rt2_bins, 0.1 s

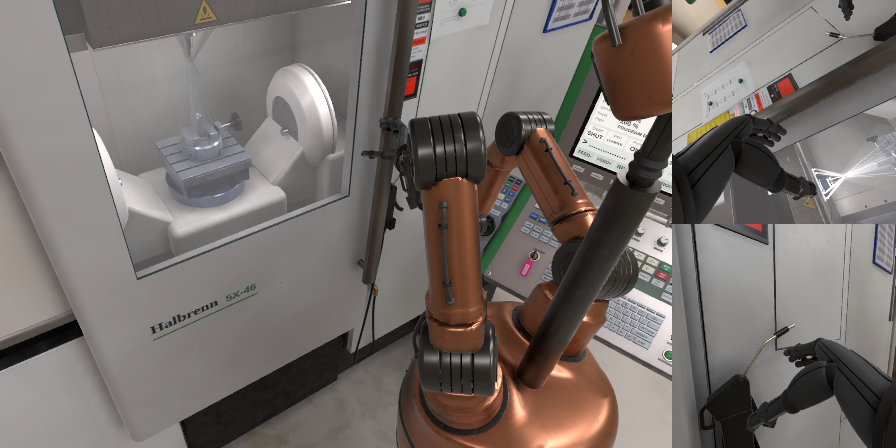R 590 -280 1153, 82 30 -48, 51 -77 39, 81, tips 13 -10 103, 18 89 104, 3 90 105, -11 90 102. L 514 -34 1439, 90 31 -30, -39 89 -24, 71, tips 13 3 104, 18 -81 105, 3 -81 105, -10 -82 102. Camera -221 616 2067, 59 -45 -67, -56 -82 5

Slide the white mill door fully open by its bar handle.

0 128 132 116 131 121 119 0 128 128 128 128 128 128 128 128 128 128 128 128 129 110 129 140 122 125 30 128 128 128 128 128 128 128 128 128 128 128 128
